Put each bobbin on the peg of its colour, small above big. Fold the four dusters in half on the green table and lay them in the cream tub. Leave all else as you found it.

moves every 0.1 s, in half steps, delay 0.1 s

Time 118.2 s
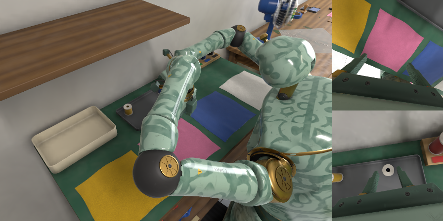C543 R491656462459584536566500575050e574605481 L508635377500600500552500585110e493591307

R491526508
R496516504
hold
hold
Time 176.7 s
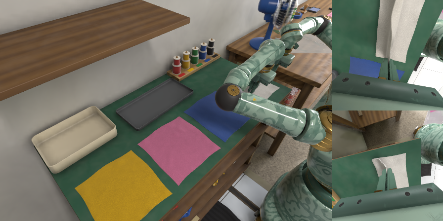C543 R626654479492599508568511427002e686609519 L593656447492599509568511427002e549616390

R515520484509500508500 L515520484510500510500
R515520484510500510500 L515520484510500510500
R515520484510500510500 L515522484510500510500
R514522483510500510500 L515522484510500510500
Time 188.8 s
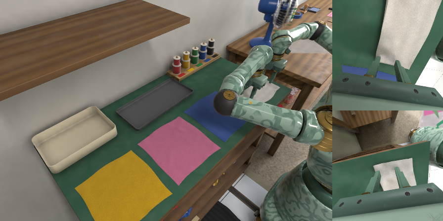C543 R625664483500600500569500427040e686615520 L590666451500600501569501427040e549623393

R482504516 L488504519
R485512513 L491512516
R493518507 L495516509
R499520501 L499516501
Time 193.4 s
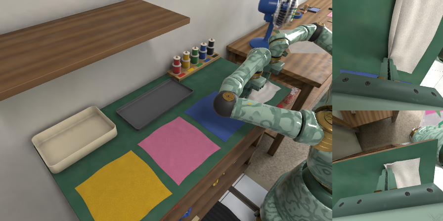C543 R624668484500600500569500428003e685617520 L591669452500600501568501427003e549626394

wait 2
R504500498 L501500499500500500505
R504494498501502501500 L503494497501500501500
R506482497503502503500 L504484496503500503500
R505472494506500503500 L504474493504500504500
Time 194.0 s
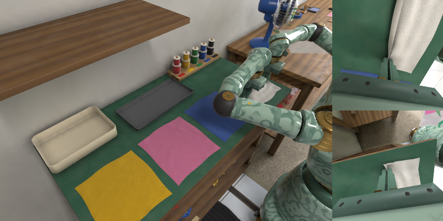C543 R624667484499600501568501427003e685617520 L591669452499600501568501427003e549626394

R507464493506500503500 L505464491503500506500
R504460493506500505500 L505460491503500506500
R505458494506500505500 L505458494506498505500
R505458494506500505500 L505458494506498505500
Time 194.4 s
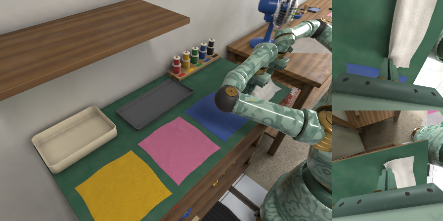C543 R625659482496600505568506427003e686613520 L592661451496600504568506427003e550620393

R504456496507502507500 L504458496507500507500
R503456497509502508500 L503458497509500511500e504472498
R501456499512500511500 L501458499513500512500
R500456500515498514500 L500458500515500514500
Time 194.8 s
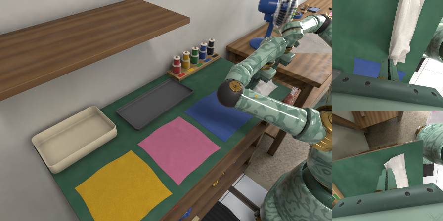C543 R626651482491599510567514427003e687607519 L592653450490599511568515428003e550613392

R499454501516500515500 L499456501515500514500
R499454501516500515500 L499456501515500514500
R499456501515500514500 L499456501515500514500
R499456501515500514500 L497456503515500514500
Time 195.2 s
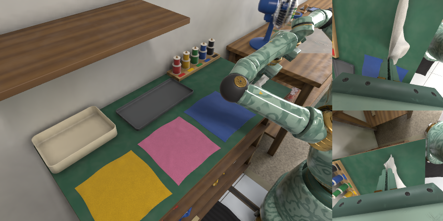C543 R625641482480596521565529430003e689600517 L592644451480596521566529430003e551606391

R499460501515500511500 L500460503512500514500
R497464500513500509500 L499466501512500511500
R497474500507500507500 L500476500507500507500
R500484500504500504500 L500484500504500504500
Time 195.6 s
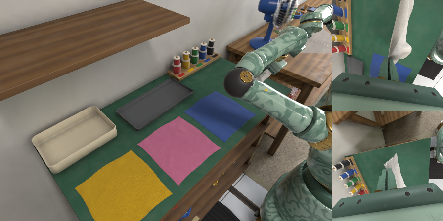C543 R625634482473592530562540433003e691594515 L592636451472592529563540433003e553600389

R501492501503500503500 L500492500
L500496500501500501500
hold
hold
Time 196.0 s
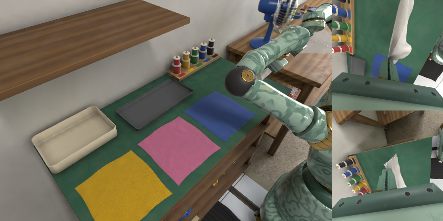C543 R625632482472591531562542434003e691593514 L592634452471591530562542434003e554598389

hold
hold
hold
hold
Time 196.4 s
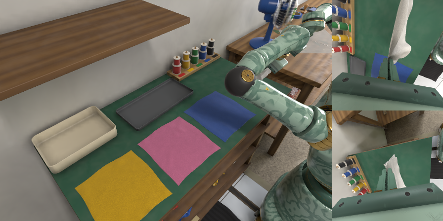C543 R625632482472591531562542434003e691593514 L592634452471591530562542434003e554598389

hold
hold
hold
hold
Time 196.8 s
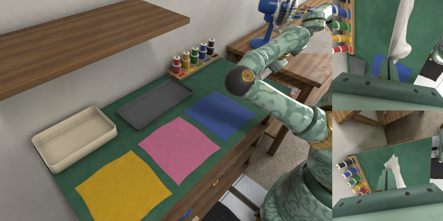C543 R625632482472591531562542434003e691593514 L592634452471591530562542434003e554598389

hold
hold
hold
hold
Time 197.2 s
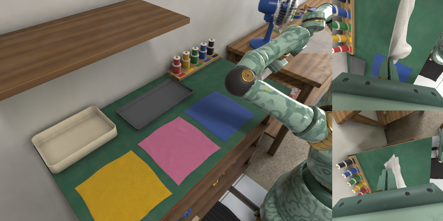C543 R625632482472591531562542434003e691593514 L592634452471591530562542434003e554598389

hold
hold
hold
hold
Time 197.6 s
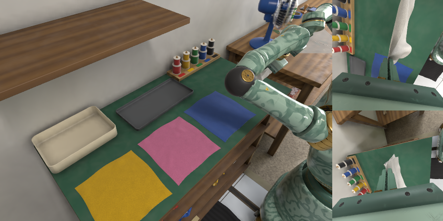C543 R625632482472591531562542434003e691593514 L592634452471591530562542434003e554598389

hold
hold
hold
hold
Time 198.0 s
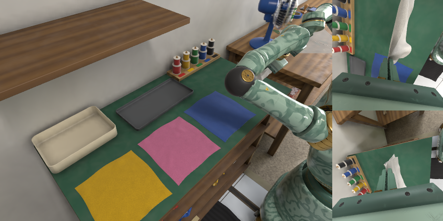C543 R625632482472591531562542434003e691593514 L592634452471591530562542434003e554598389

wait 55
B500501500
B501505500
B502512500
B503520500
B504527500
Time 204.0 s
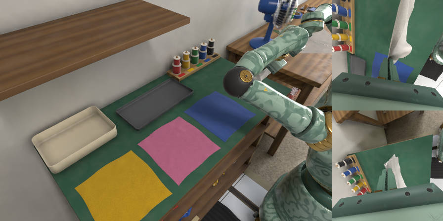C543 R622632481472591531562542434003e690593513 L589634450471591530562542434003e552598388

B505533500
B506539500
B507545500
B508551499
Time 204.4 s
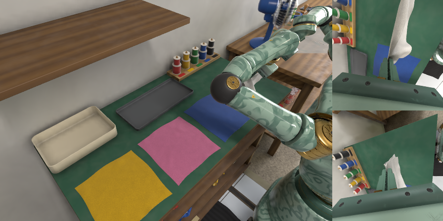C543 R610632472472591531562542434003e679593506 L577634442471591530562542434003e541598380

B509556499
B510560500
B510564500
B510568500
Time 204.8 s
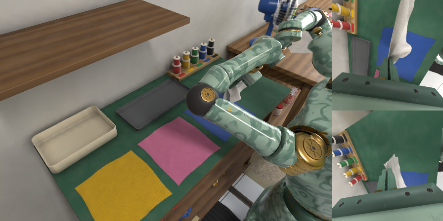C543 R590632459472591531562542434003e660593493 L557634428471591530562542434003e522598367

B511571500
R500498497 B512573500
B512574500
B511575500
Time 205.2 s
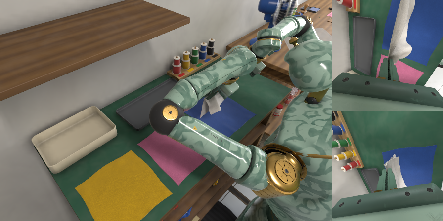C543 R565632442472591531562542434003e635593476 L532635411471591530562542434003e498598351

B511576500
B512575500
B512574500
B512572499
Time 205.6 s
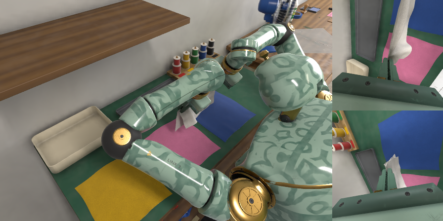C543 R539632424472591531562542434003e609593458 L506634393471591531562542434003e472598333

B511569499
B510566500
B509562500
B509558500
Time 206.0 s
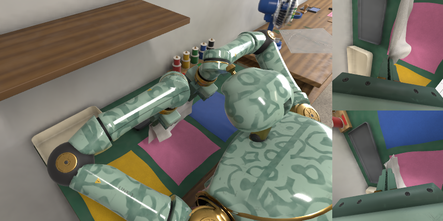C543 R516632408472591531562542433003e585593442 L483634377471591530562542434003e447598316

B508553500
B508548500
B507542500
B506535500
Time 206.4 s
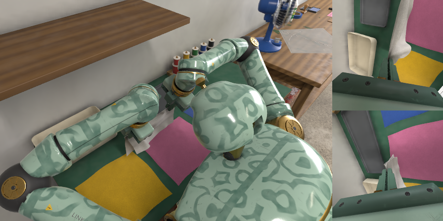C543 R498632396472591531562542433003e566593429 L464634365471591531562542434003e428598304

B504529500
B503523500
B502516500
B501508500
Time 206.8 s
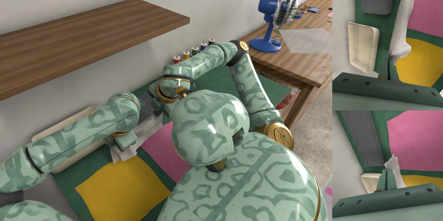C543 R488632389472591531562542434003e556593422 L455634358471591531562542434003e418598296

hold
B500501500
hold
B501503500
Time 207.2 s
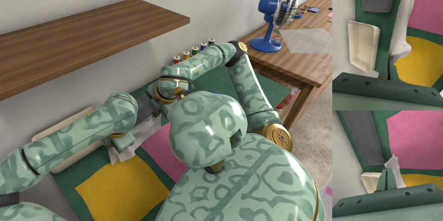C543 R487632389472591531562542433003e554593420 L454634358471591530562542434003e416598295

B501504500
B501505500
B501505500
B501506500
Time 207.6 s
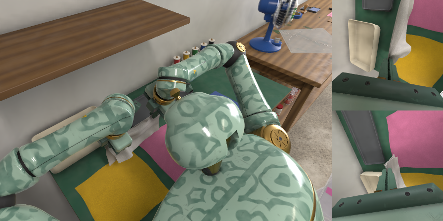C543 R486632388472591531562542433003e553593420 L452634357471591530562542434003e415598294

B501507500
B501508500
B501509500
B502509500
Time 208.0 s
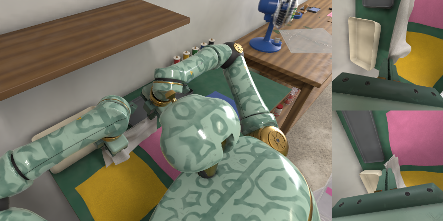C543 R483632386472591531562542433003e550593418 L450634355471591530562542434003e412598293

B502510500
B502510500
B501511500
B501511500
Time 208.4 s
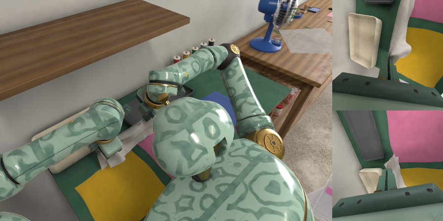C543 R480632384472591531562542433003e547593416 L446635353471591530562542434003e409598291

B502511500
B502511500
B502511500
B502511500
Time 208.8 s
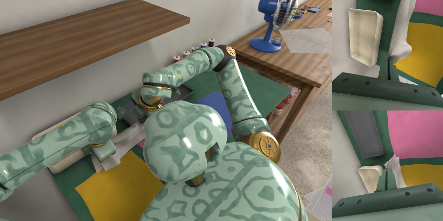C543 R476632381472591531562542433003e543593413 L443635350471591530562542434003e405598288

B502511500
B501511500
B501510500
B502510500
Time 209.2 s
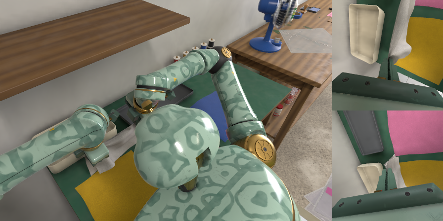C543 R472632378472591531562542433003e539593410 L439635348471591530562542434003e401598285

B502510500
B501509500
B501508500
B501508500
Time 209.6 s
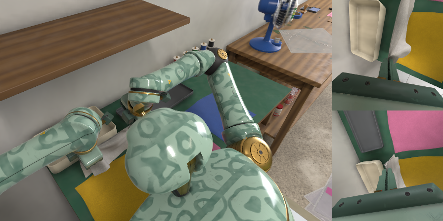C543 R469632376472591531562542433003e536593408 L435635345471591530562542434003e398598283

B501507500
B501506500
B501505500
B501505500
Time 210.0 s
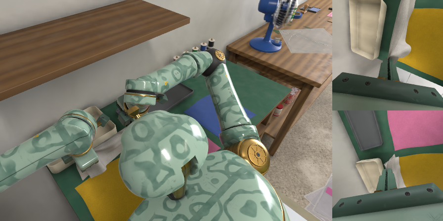C543 R467632374472591531562542433003e533593406 L433634344471591530562542434003e395598281

B501504500
B500503500
hold
hold
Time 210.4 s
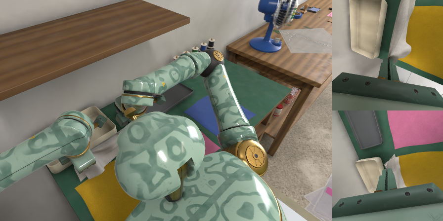C543 R465632374472591531562542433003e532593406 L432635343471591530562542434003e394598280

hold
hold
hold
hold
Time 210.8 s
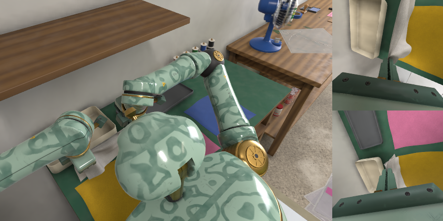C543 R465632374472591531562542433003e532593405 L432635343471591530562542434003e394598280

hold
hold
hold
hold
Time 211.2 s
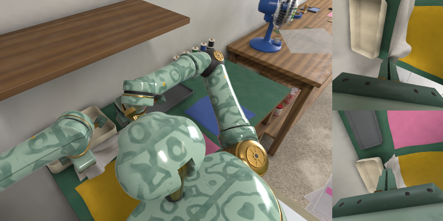C543 R465632374472591531562542433003e532593405 L432634343471591530562542434003e394598280

hold
hold
hold
hold
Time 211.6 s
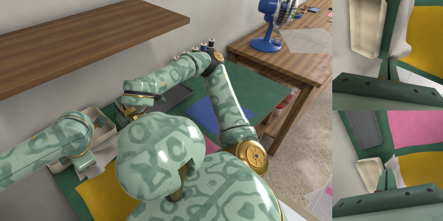C543 R465632374472591531562542433003e532593405 L432634343471591530562542434003e394598280

hold
hold
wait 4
R499498501 L499500501
R496500502 L496500502
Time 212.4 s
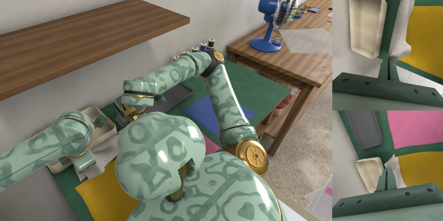C543 R465632374472591531562542433003e532593405 L432634343471591530562542434003e394598280

R490502505 L490500505
R485502508501500501500 L483500506501500501500
R476502511 L476502511
R471502514503500503500 L472504512503500503500
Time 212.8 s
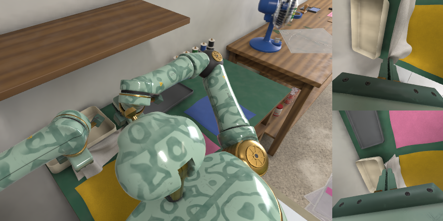C543 R463633375471591532562543434003e531593405 L429635344471591531562542434003e393600280

R468504517 L468504517
R465504517503498503500 L465502517503500503500
R464504518 L464502518503500503500
R464504518 L464504518
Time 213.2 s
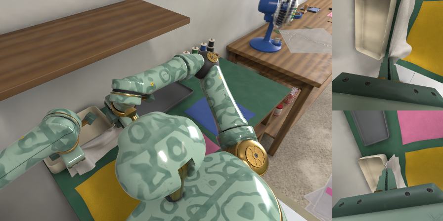C543 R456634379470590533561544435003e528594405 L422636348470590532561544434003e391604279

R464506518502500504500 L464504518503500503500
R465506520 L465504517
R465506520503498503500 L467506518503500503500e492530500
R467508521 L467508521e493532504
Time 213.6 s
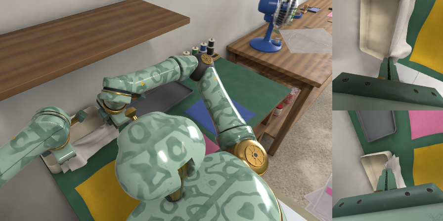C543 R448635383469589533561546435003e524596404 L415637352469589533561546435003e390609279

R470510521500500500500 L468510522500498500500e496532510
R471512522497500497500 L471510522497498497500e499522510
R474514522496500496500 L474516522496500496500
R475518524496500496500 L475518524496500496500
